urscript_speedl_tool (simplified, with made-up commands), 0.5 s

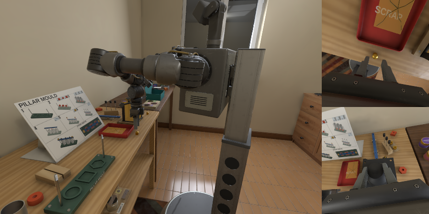R -168 239 1142, -73 68 2, 4 1 100, 41. L -136 408 909, 0 100 0, 11 0 99, 35. Base. Camera 1267, 1 30 95, 100 -2 0

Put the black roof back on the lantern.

right: speedl(in_tool([0.021, -0.024, 0.050, 0.01, 0.00, -0.01]), a=5)
right: rq_move(252)
left: speedl(in_tool([0.000, 0.000, 0.000, 0.00, 0.00, 0.00]), a=5)
left: rq_move(173)
set_base([0.000, 0.000, 0.000])
